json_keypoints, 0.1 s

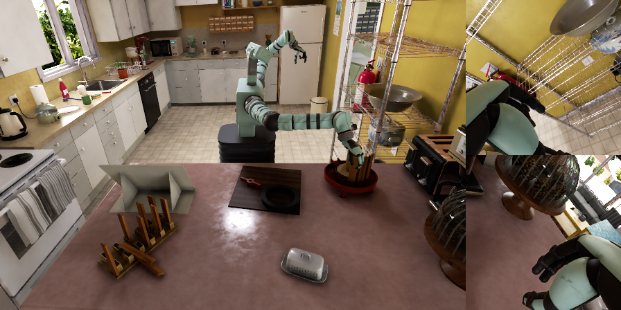R 458 -689 234, 9 1 -100, 37 -93 2, 21, tips 12 22 105, 20 56 106, 6 56 105. L 359 349 458, 0 0 -100, -96 -29 0, 39, tips 13 -4 105, 13 -75 105, 5 -36 62. Base. Camera 42 -1715 879, -9 86 -50, 100 7 -5
{"right": {"points": [446.8, -690.2, 353.4, 450.0, -669.5, 233.4, 465.4, -707.9, 234.3], "thumb": [12.1, 22.3, 104.5], "index": [20.3, 56.5, 105.5], "middle": [5.8, 56.1, 105.1]}, "left": {"points": [359.6, 349.1, 577.6, 330.9, 340.5, 457.8, 387.2, 357.7, 457.5], "thumb": [13.1, -4.1, 104.6], "index": [12.6, -74.7, 105.2], "middle": [5.2, -36.4, 62.1]}, "base": [0.0, 0.0, 0.000]}

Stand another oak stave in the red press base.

{"right": {"points": [395.1, -707.1, 342.3, 403.6, -686.7, 222.5, 414.3, -726.8, 223.6], "thumb": [12.2, 22.1, 104.6], "index": [20.3, 55.5, 105.5], "middle": [5.8, 56.2, 105.1]}, "left": {"points": [359.2, 349.6, 577.7, 330.5, 340.9, 457.8, 386.7, 358.1, 457.5], "thumb": [13.1, -4.2, 104.6], "index": [12.7, -75.1, 105.2], "middle": [5.2, -36.6, 61.9]}, "base": [0.1, 0.0, 0.000]}
